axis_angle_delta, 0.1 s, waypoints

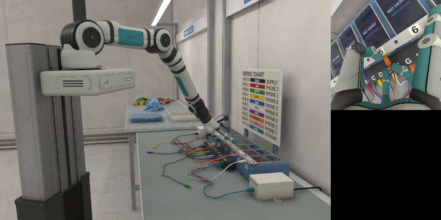R 491 603 952, 53 23 -82, -75 -32 -58, 31, tips 0 -25 132, 112 -36 130, 13 16 130, -15 20 132, -110 -35 132. Base. Camera 601 -871 1366, -27 95 -16, 96 27 -3

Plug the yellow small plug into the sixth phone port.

position: -0.3 -0.1 0.8; rotation: -0.14 -0.98 -0.11 0.1; gripper: 3.4; thumb: 0.0 0.0 0.0; index: 0.1 -0.1 -0.1; middle: 0.1 0.3 0.2; ring: 0.0 0.0 0.0; little: -0.3 -0.1 -0.4
base: 0.0 0.0 -0.1
